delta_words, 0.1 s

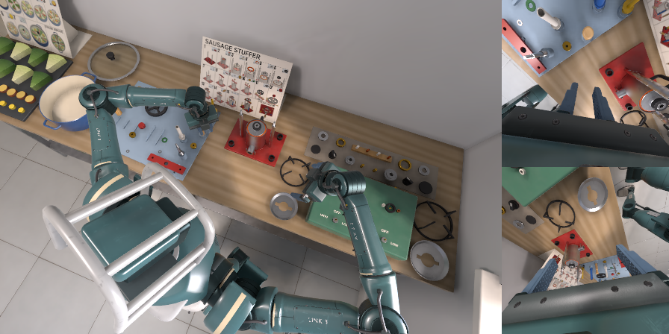R 189 755 241, -27 91 32, -61 10 -79, 110. L -165 868 488, 0 100 1, 93 -1 36, 29. Base. Camera 1081, 2 93 36, 100 -2 0

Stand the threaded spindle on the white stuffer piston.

R right 0 tipaway 0 L left 53 down 15 near 14 ccw 1 B500500500
